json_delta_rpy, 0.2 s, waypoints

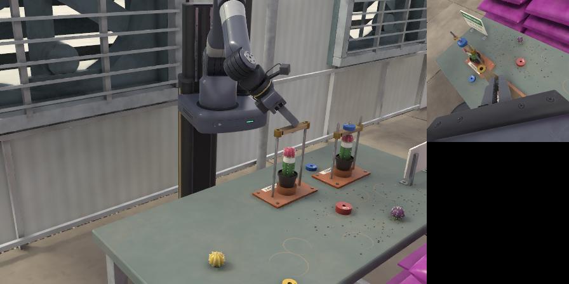R 569 28 234, 21 68 -70, 96 -29 1, 7. Camera 1603 -618 646, -86 34 -38, 36 93 3

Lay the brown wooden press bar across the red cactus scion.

{"arm": {"position": {"x": 0.4, "y": -0.7, "z": -5.7}, "rotation": {"roll": 0.0, "pitch": -0.1, "yaw": 0.0}, "grip": 0.04}}
